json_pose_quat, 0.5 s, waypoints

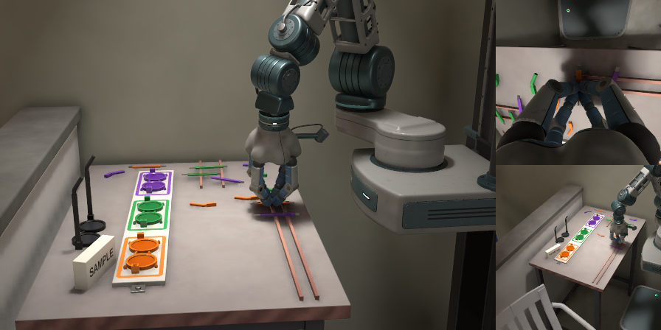R 345 -2 27, -1 -17 -99, 73 68 -12, 3, tips 0 -10 158, 13 0 157, 0 12 157, -11 0 158. Base. Camera 540 1222 494, -11 -94 -31, -99 12 0
{"arm": {"position": [0.345, -0.002, 0.027], "rotation": [0.031, 0.394, 0.915, -0.081], "gripper": 0.003, "thumb": [0.000, -0.010, 0.158], "index": [0.013, 0.000, 0.157], "middle": [0.000, 0.012, 0.157], "ring": [-0.011, 0.000, 0.158]}, "base": [0.000, 0.000, 0.000]}

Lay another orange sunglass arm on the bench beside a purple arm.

{"arm": {"position": [0.346, -0.002, 0.027], "rotation": [0.034, 0.398, 0.913, -0.083], "gripper": 0.018, "thumb": [0.000, -0.019, 0.158], "index": [0.019, 0.000, 0.157], "middle": [0.000, 0.019, 0.157], "ring": [-0.019, 0.000, 0.157]}}
